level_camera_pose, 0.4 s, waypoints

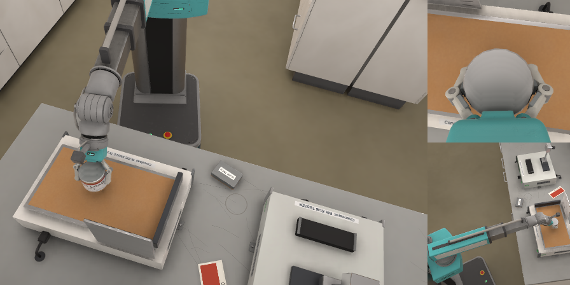R -237 835 383, -6 77 -64, -100 0 10, 65. Camera 1010, 8 85 53, 100 -10 0
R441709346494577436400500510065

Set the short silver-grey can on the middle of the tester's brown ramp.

R441719346494577436400500510053
